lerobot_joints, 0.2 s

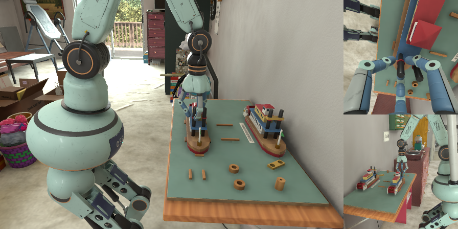R joints -4 9 132 -1 29 16, 325 22 123, 0 0 -100, 98 -20 0, 24, tips 0 -21 146, 17 10 146, -17 10 146. Torso joints 232. Base. Camera 316 -703 451, -9 90 -42, 99 11 1
{"j1.pos": -3.6, "j2.pos": 9.3, "j3.pos": 131.6, "j4.pos": -1.0, "j5.pos": 29.4, "j6.pos": 15.7, "grip.pos": 17, "thumb_x.pos": 0.0, "thumb_y.pos": -20.7, "thumb_z.pos": 146.2, "index_x.pos": 17.3, "index_y.pos": 9.7, "index_z.pos": 145.9, "middle_x.pos": -17.3, "middle_y.pos": 9.8, "middle_z.pos": 145.8, "t1.pos": 231.8, "forward.pos": 0.0, "left.pos": 0.0, "turn_left.pos": 0.0}

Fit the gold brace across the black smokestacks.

{"j1.pos": -3.6, "j2.pos": 7.4, "j3.pos": 131.2, "j4.pos": -0.9, "j5.pos": 31.8, "j6.pos": 15.7, "grip.pos": 34, "thumb_x.pos": 0.0, "thumb_y.pos": -32.4, "thumb_z.pos": 146.9, "index_x.pos": 27.5, "index_y.pos": 16.4, "index_z.pos": 146.6, "middle_x.pos": -27.5, "middle_y.pos": 16.5, "middle_z.pos": 146.5, "t1.pos": 231.9, "forward.pos": 0.0, "left.pos": 0.0, "turn_left.pos": 0.0}
